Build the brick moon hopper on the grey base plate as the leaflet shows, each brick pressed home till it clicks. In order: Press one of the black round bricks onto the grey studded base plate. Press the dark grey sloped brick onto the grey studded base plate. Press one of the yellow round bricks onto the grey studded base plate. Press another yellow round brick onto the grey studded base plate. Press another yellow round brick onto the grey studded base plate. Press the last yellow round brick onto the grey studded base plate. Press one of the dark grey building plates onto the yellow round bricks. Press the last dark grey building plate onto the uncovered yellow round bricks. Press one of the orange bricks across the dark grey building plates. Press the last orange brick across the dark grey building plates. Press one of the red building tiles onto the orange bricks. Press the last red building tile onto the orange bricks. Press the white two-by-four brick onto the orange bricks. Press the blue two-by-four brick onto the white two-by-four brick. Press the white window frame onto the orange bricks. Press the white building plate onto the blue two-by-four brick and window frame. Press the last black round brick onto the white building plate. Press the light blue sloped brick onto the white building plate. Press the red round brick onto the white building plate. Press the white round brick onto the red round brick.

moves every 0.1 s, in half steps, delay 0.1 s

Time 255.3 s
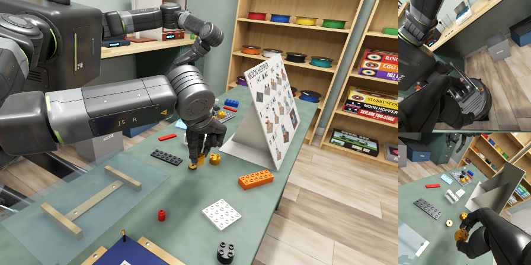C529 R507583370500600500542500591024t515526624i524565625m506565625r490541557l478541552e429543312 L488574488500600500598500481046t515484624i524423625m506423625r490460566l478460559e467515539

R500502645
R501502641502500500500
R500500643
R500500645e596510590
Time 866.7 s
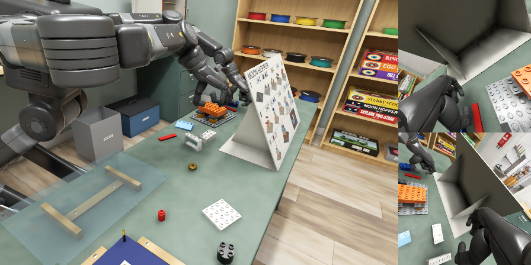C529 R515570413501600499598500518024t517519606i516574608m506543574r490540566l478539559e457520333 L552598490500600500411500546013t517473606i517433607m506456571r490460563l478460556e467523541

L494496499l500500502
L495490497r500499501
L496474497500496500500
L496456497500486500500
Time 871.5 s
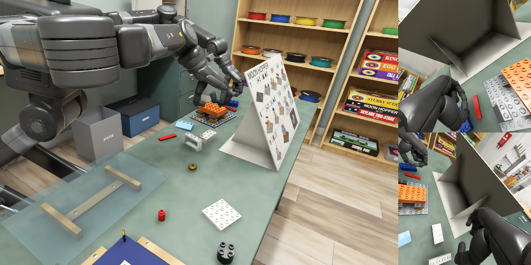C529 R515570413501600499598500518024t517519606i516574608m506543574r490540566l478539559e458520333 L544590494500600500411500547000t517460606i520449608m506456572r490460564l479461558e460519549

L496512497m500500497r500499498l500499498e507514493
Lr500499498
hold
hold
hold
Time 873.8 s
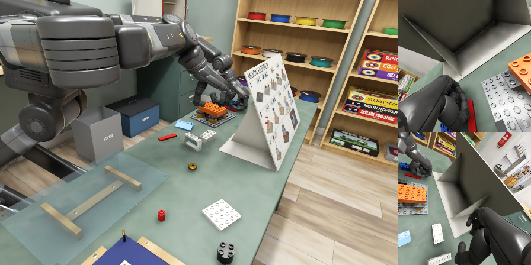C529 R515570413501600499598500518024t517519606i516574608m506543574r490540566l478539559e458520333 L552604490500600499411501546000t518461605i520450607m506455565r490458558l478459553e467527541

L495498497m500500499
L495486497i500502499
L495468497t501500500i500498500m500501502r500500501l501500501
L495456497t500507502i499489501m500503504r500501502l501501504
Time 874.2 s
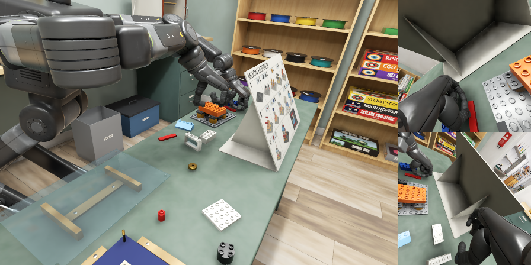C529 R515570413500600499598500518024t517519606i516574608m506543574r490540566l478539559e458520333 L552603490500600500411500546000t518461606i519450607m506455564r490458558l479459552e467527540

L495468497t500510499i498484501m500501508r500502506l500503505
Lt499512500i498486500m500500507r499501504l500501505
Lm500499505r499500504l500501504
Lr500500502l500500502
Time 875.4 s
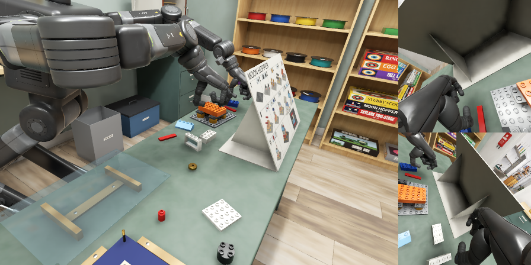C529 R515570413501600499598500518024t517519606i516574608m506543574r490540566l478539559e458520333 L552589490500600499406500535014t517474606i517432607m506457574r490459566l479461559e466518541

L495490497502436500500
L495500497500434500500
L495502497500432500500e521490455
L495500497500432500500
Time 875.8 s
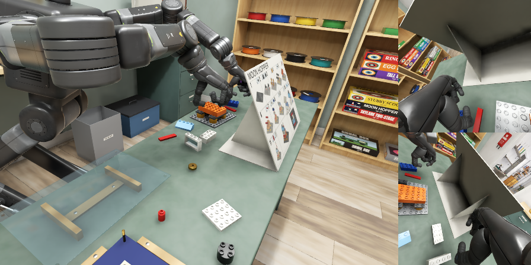C529 R515570413501600499598500518024t517519606i516574608m506543574r490540566l478539559e458520333 L551587490500600500400500491014t517474606i517432607m506457574r490459566l479461559e468512536

L496498497500432500500
L495502497500434500500
L495502497500436500500
L495502497502444500500e521512447
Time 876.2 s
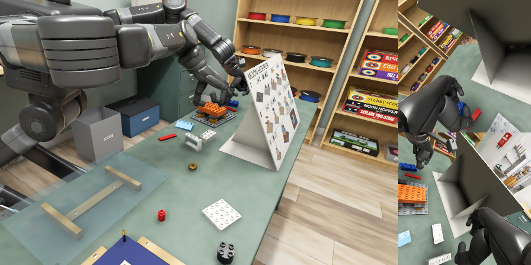C529 R515570413501600499598500518024t517519606i516574608m506543574r490540566l478539559e458520333 L551587490500600500415500448014t517474606i517432607m506457574r490459566l479461559e472510527

L496502499502458500500
L496508499500474500500
L496516499500488500500
L496520497500496500500
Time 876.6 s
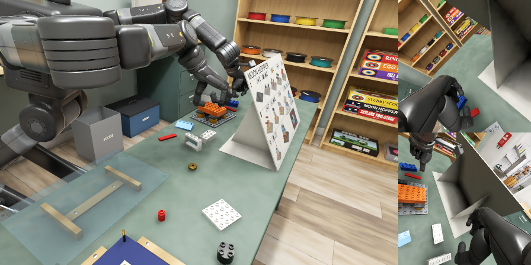C529 R515570413501600499598500518024t517519606i516574608m506543574r490540566l478539559e458520333 L551588490500600500432500427014t517474606i517432607m506457574r490459566l479461559e475511519

L496518497
L496512497
hold
hold
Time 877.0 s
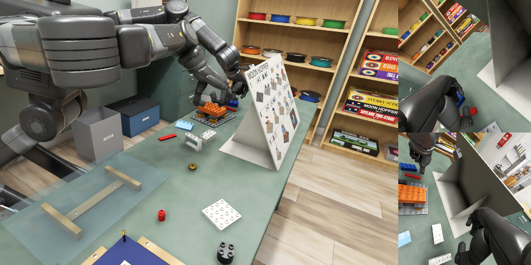C529 R515570413501600499598500518024t517519606i516574608m506543574r490540566l478539559e458520333 L551591490500600500432500427014t517474606i517432607m506457574r490459566l479461559e475513518

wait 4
L496492499t501495500i501505500
L496482499500502500500
L496464499500510500500t500496500i500505500
L492452498500520500500t500498500i500505500
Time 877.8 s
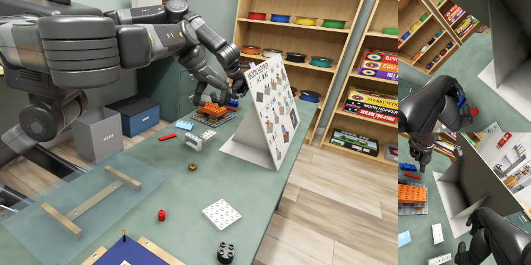C529 R515570413501600499598500518024t517519606i516574608m506543574r490540566l478539559e458520333 L551589490500600500431500427008t518470606i518437608m506457574r490459566l479461559e475512519

L489456502500536500500e480478541
L487468504500550500500t500498500i501505500e478486551
L487484506500562500500t500497500i501505500e473498562
L485496505500566500500t500497500i501505500e473506562
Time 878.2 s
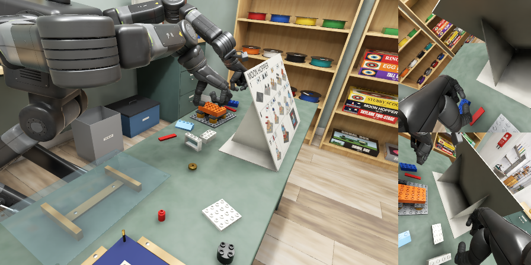C529 R515570413501600499598499518024t517519606i516574608m506543574r490540566l478539559e457520333 L549581491500600500414500449003t518468606i519442608m506457574r490459566l479461559e471507526

L482500507500568500500t500497500i500505500
L483500505500568500500t500497500i500505500
L483500505500568500500t500497500
L483502505500568500500t500497500
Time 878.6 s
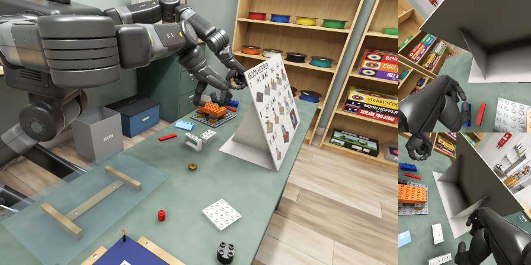C529 R515570413501600499598500518024t517519606i516574608m506543574r490540566l478539559e458520333 L547581492500600500400500494000t518464607i519448608m506457574r490459566l479461559e465507539

L483502505498566500500t500497500e480528539
L485504503498560500500t500496500
L489512502500548498500t500495500
L490528500500534498500t500499499i500502499
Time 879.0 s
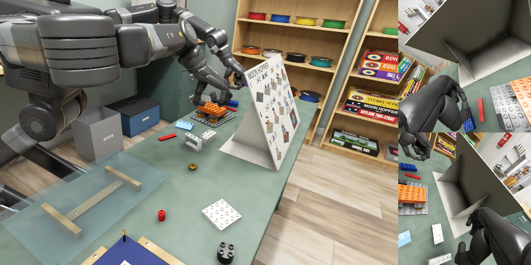C529 R515570413501600499598499518024t517519606i516574608m506543574r490540566l478539559e457520333 L544581493500600500407500536000t518461607i519448608m506457574r490459566l479461559e460511547

L492548498500518500500t501498498i501503498m500500498r500500498l500499498
L494560499m500500497r500500497
L495550497t500498498m500500497r500500497l501500497
L495532497t500498499m500500497r500500497l501500498e510518492
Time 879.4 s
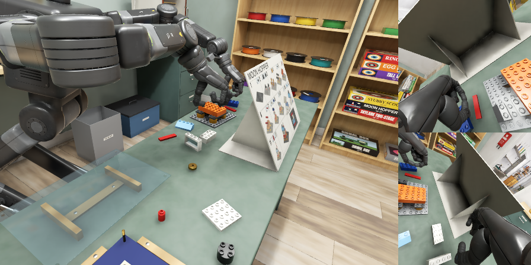C529 R515570413501600499598500518024t517519606i516574608m506543574r490540566l478539559e457520333 L544591494500600500412500547000t518460606i520449608m507457572r490459564l478460557e460517549

hold
Lm500500498r500499498l500499499
hold
hold
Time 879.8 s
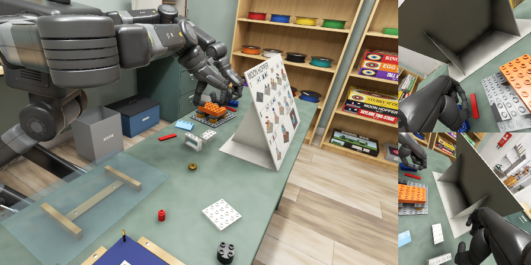C529 R515570413501600499598499518024t517519606i516574608m506543574r490540566l478539559e457520333 L544593494500600499411500547000t518460606i520449608m507457569r490459561l479460555e461518548

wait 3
L495516497
L495530497i500502499
L495542497
L496542497
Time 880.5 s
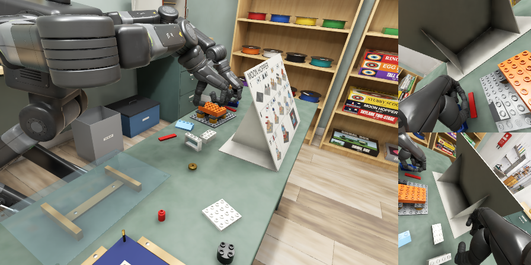C529 R515570413501600499598499518024t517519606i516574608m506543574r490540566l478539559e457520333 L543597494500600500412500547000t518460606i520449608m507457568r490459561l479460555e461519548

L494538499
L495530497
L495522497
L495518497
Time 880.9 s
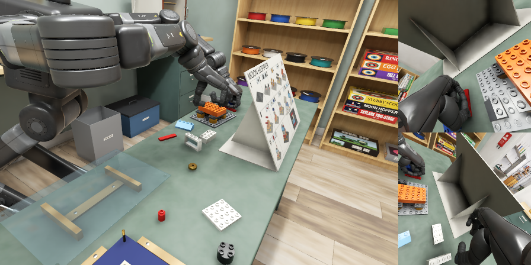C529 R515570413501600499598500518024t517519606i516574608m506543574r490540566l478539559e457520333 L544604494500600499412500547000t518461606i519449608m507457568r490459561l479460555e462523547

L501512494t500498499
L508512491t500496498i500503499m500499499r500500499l500500499
L523512484m500499498r500499498l500500498
L533512480m500500497r500499497
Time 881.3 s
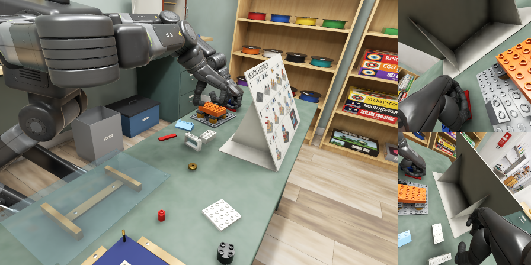C529 R515570413501600499598499518024t517519606i516574608m506543574r490540566l478539559e458520333 L545604493501600499411501547000t517461606i520450606m507456568r490459561l478460555e463524546

L528512481m500500498l500499498
L517510485m500500498e520518471
L506510491r500500499
L499508496
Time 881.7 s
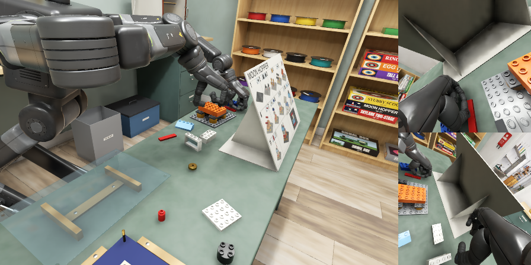C529 R515570413501600499598500518024t517519606i516574608m506543574r490540566l478539559e458520333 L552604490500600499411501546000t517461605i519450607m507456565r490458558l478459552e467526540

L495498497
L493484496t501496499
L495468497t501500500i500498500m500500502r500500502l501500501
L495456497t500507502i498489501m500502504l501502503
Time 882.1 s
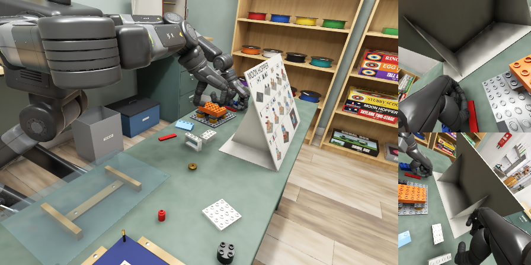C529 R515570413500600499598500518024t517519606i516574608m506543574r490540566l478539559e458520333 L552603490500600500411500547000t517460606i519450607m507456565r490458558l478459552e468526540

L495468497t500510499i498484500m500500506r500502506l501502506
Lt499512500i498486500m500500504r500501503l500501503
Lt500508500m499499506r500500502l500500502
Lr500500502l500500502
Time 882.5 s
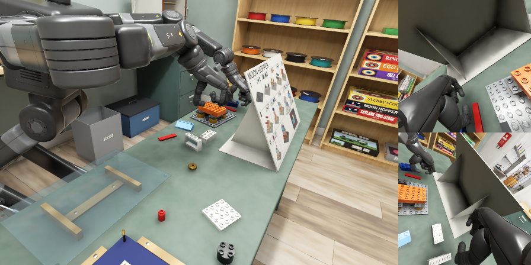C529 R515570413501600499598499518024t517519606i516574608m506543574r490540566l478539559e458520333 L552598490500600500412500547011t517471606i517434607m507456570r490459563l479460557e467523541

hold
L495496497m500500501r500500502
L495490497r500500502l500500501
L495474497500494500500
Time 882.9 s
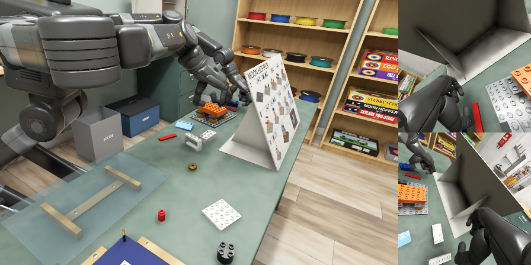C529 R515570413501600499598500518024t517519606i516574608m506543574r490540566l478539559e458520333 L552597490500600500412500547014t518474607i517432607m506456574r490459565l478461559e467523541

L495458497500486500500r500501501
L495452497500472500500e500462490
L495460497502456500500e506458479
L495476497502444500500e509474477
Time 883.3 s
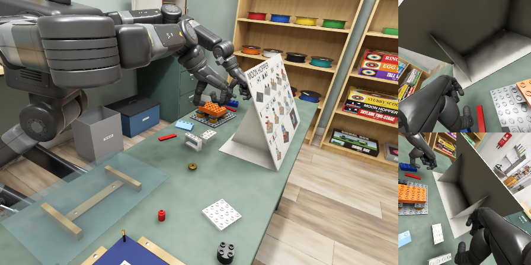C529 R515570413501600499598499518024t517519606i516574608m506543574r490540566l478539559e458520333 L552590490500600499406500534015t517474607i517432607m506456574r490460566l478461559e466517541

L495492497502436500500e515498474
L496498497500434500500
L496500497500432500500
L495500497500432500500
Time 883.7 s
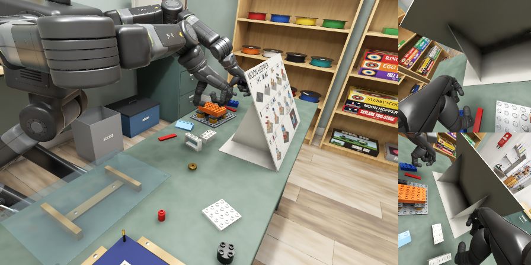C529 R515570413501600499598500518024t517519606i516574608m506543574r490540566l478539559e458520333 L551587490500600500400500491015t517474607i517432607m506456574r490460566l478461559e468512537

L495500497500432500500
L495500497500434500500e525506446
L495502497502436500500
L495502497502444500500
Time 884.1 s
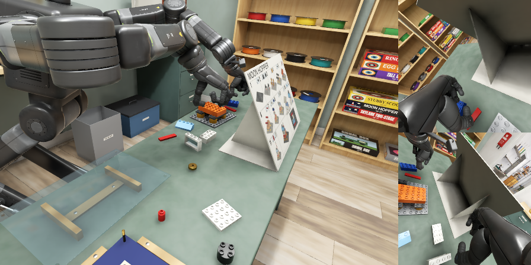C529 R515570413501600499598500518024t517519606i516574608m506543574r490540566l478539559e458520333 L551587490500600500415500447015t517474607i517432607m506456574r490460566l478461559e472511528

L495504497500458500500
L496508499500474500500
L496518499
L496520497
